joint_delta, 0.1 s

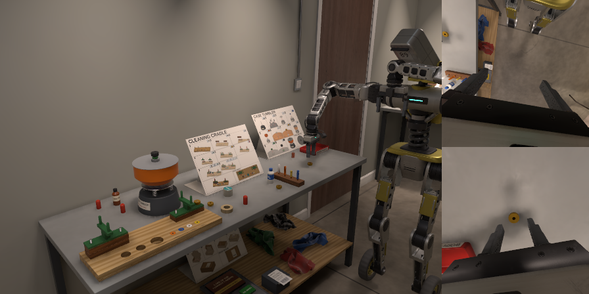R joints 88 97 -118 110 79 -62 98, 281 -468 74, 0 0 -100, 99 15 0, 50. L joints 116 8 -80 106 -61 95 -79, 276 -38 392, 0 0 -100, 0 100 0, 110. Torso joints 476. Base. Camera 1943 684 773, -61 -73 -31, -76 65 -3

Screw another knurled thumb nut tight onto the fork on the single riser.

R486495489488496524487500 B500500500
